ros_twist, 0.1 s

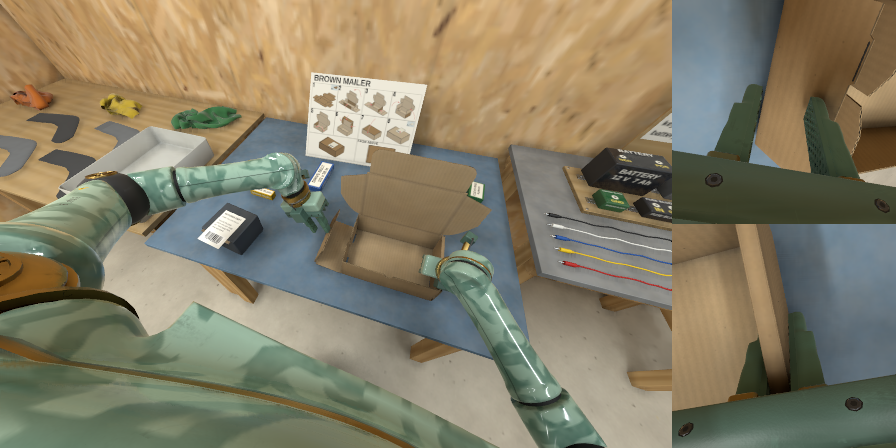R 484 -126 25, 50 3 -87, 6 -100 -1, 9. L 458 211 75, 5 -38 -92, 6 -92 39, 33. Base. Camera 128 28 599, 55 22 -80, 37 -93 0

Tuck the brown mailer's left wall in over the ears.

right_twist: {linear: {x: 0.000, y: 0.000, z: 0.000}, angular: {x: 0.00, y: 0.00, z: 0.00}}
right_gripper: {position: 0.000}
left_twist: {linear: {x: 0.006, y: -0.034, z: -0.058}, angular: {x: -0.66, y: 0.05, z: -0.04}}
left_gripper: {position: 0.057}
cmd_vel: {linear: {x: 0.000, y: 0.000}, angular: {z: 0.00}}
